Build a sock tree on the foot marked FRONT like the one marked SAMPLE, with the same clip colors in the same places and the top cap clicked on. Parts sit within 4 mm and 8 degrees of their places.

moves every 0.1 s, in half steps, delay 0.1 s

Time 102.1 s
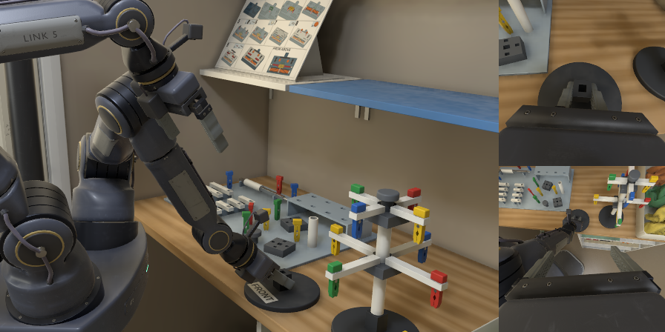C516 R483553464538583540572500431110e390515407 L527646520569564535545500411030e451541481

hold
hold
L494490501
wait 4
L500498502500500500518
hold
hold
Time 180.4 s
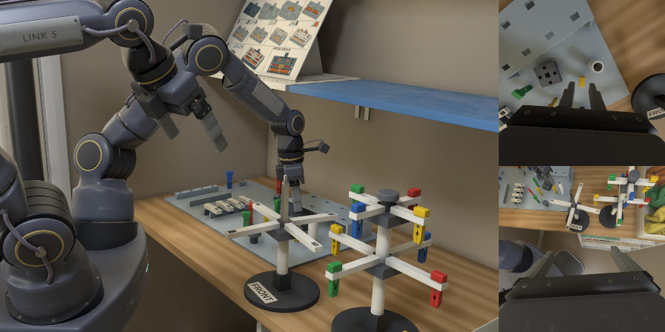C516 R483553464538583540572500431110e390515407 L538629583515599500497500400027e479522547

L498540502500502498500
L498532502
L498524500500500500480e515514496
L498514500500500500500
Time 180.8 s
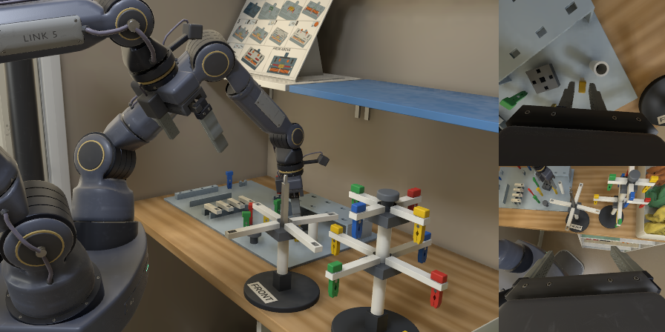C516 R483553464538583540572500431110e390515407 L538635583516599500496500400027e481525549

hold
hold
hold
hold
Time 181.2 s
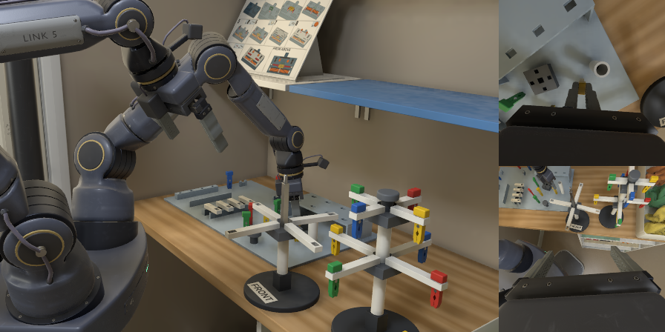C516 R483553464538583540572500431110e390515407 L538637583516599500496500400013e482526548

L498496502
L498480500
L499460494
L501434476500492500500
L501418456502482502500
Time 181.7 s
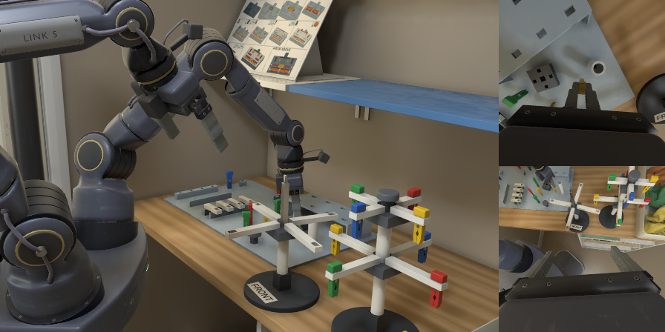C516 R483553464538583540572500431110e390515407 L538631582516599500497500400013e480524547

L500406434502466504500e460474417
L500406419502454504500e459484402
L503410408502448504500
L509418404501450506500
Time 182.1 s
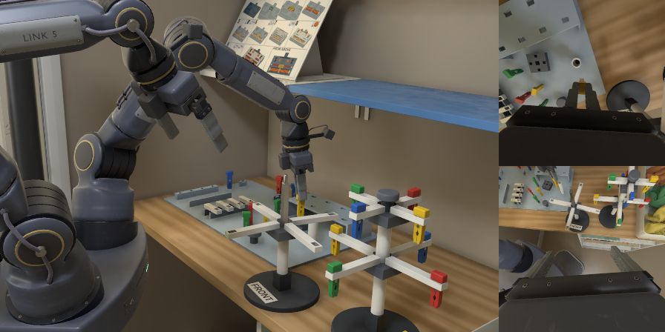C516 R483553464538583540572500431110e390515407 L538610565513599505527502404013e470518527

L520422396500462504500
L529430395500478502500
L538444404e503522458
L545458413e516530468
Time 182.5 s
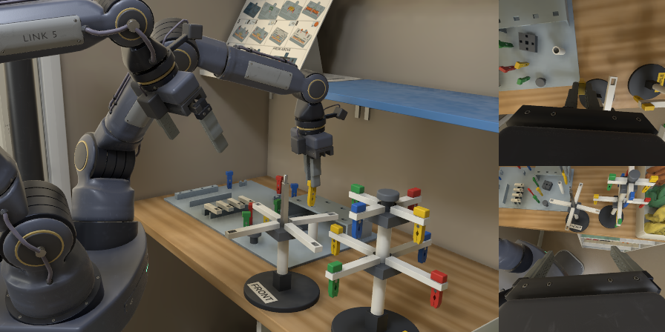C516 R483553464538583540572500431110e390515407 L543597546510599508544503410013e466519517

L540476432e523528479
L530490451
L513500471
L501506488
